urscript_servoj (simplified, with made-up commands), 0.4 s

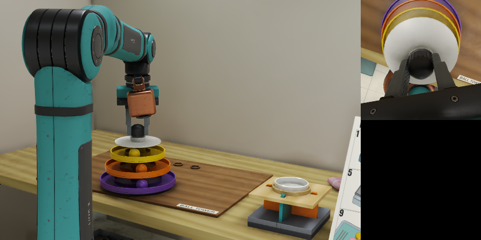R joints -44 -2 102 0 81 166, 472 398 163, -1 0 -100, 85 -53 -1, 35. Camera -343 -861 507, 59 78 -21, 80 -61 1
servoj([-0.7674, -0.0373, 1.7766, 0.0041, 1.4053, 2.8936])
rq_move(174)

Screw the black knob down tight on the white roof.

servoj([-0.7667, -0.0407, 1.7810, 0.0067, 1.3992, 2.6352])
rq_move(139)
